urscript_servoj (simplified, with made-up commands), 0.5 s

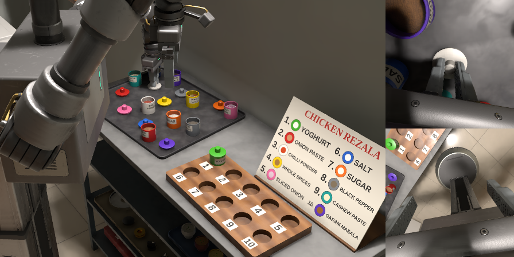R joints 146 1 -94 112 -60 50 -147, 316 24 498, 0 0 -100, 0 -100 0, 110. L joints 79 90 -136 63 -36 23 56, 179 803 29, 0 0 -100, -31 -95 0, 17. Torso joints 830. Base. Camera 418 -1132 1110, -4 83 -56, 100 4 0
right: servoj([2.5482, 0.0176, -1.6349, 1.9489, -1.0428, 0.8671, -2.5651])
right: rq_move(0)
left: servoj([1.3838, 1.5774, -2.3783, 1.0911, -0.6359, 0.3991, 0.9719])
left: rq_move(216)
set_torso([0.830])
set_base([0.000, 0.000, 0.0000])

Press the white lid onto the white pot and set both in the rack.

right: servoj([2.5420, 0.0205, -1.6316, 1.9615, -1.0403, 0.8569, -2.5549])
left: servoj([1.3627, 1.7039, -2.1495, 1.3144, -0.8097, 0.2071, 0.9411])
left: rq_move(254)
set_torso([0.833])
set_base([0.000, 0.000, 0.0001])
